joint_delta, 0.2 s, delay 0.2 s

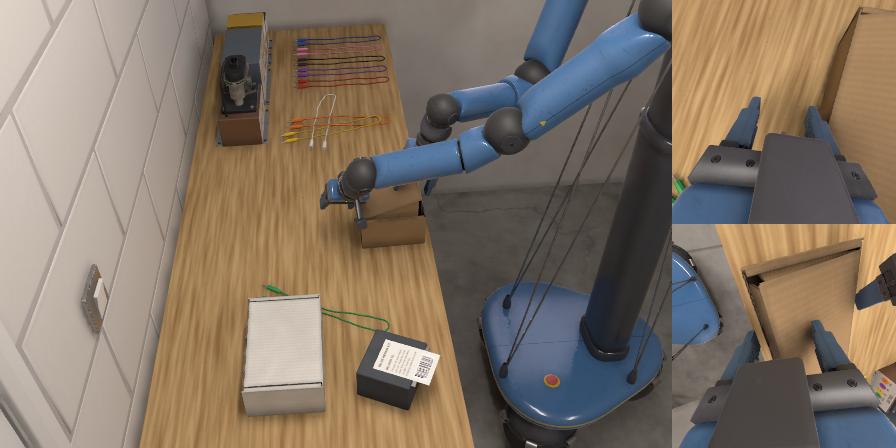R joints -35 15 90 -9 -91 -57, 511 43 979, 29 0 -96, 96 1 29, 71. L joints -5 40 37 37 -62 -94, 698 47 946, 26 -55 -79, -97 -16 -21, 60. Torso joints 823. Base. Camera 707 1367 2056, 0 -75 -67, -100 5 -5

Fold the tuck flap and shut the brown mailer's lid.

R501499452516524506504 L500501498501500499500 B500500500
